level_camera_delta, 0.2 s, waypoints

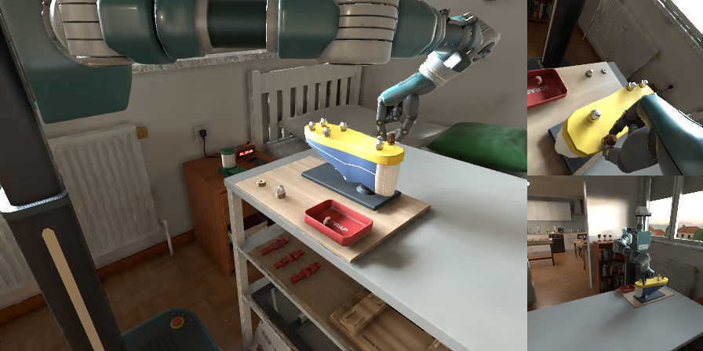R 280 235 647, 0 100 1, -91 0 41, 6, tips 16 32 125, 16 61 126, 7 45 62, -10 43 56, -22 42 51. Base. Camera 397, -2 45 89, 100 4 0

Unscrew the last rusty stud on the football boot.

R500500500499505500501t500500500i499502500m500500500r500499501l500500500 B500500500
